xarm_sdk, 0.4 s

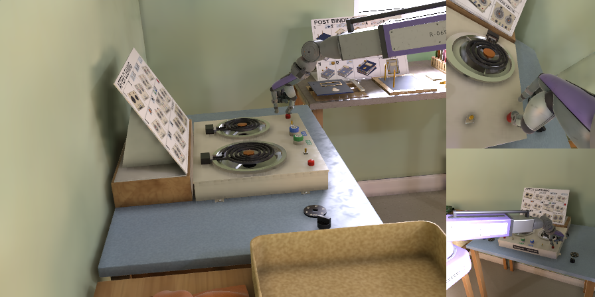R 654 -312 87, -1 1 -100, 93 -38 -1, 8, tips 16 29 120, 15 68 123, 7 37 87, -8 32 79, -18 32 70. Base. Camera 662 1345 662, 11 -91 -39, -99 -9 -8
arm.set_servo_cartesian([653.9, -312.4, 87.0, -179.5, -0.4, 67.7])
arm.set_gripper_position(77)
arm.move_thumb(15.6, 29.0, 120.5)
arm.move_index(14.9, 68.3, 122.9)
arm.move_middle(6.6, 36.6, 86.5)
arm.move_ring(-8.4, 31.6, 78.6)
arm.move_little(-17.9, 32.0, 70.1)
base.move(0.0, 0.0, 0.0)

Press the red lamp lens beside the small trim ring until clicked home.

arm.set_servo_cartesian([653.8, -312.5, 79.7, -180.0, -0.3, 67.8])
arm.set_gripper_position(133)
arm.move_thumb(13.5, 22.3, 124.7)
arm.move_index(14.8, 68.2, 123.1)
arm.move_middle(6.6, 36.6, 86.7)
arm.move_ring(-8.4, 31.6, 78.3)
arm.move_little(-17.6, 32.3, 71.2)
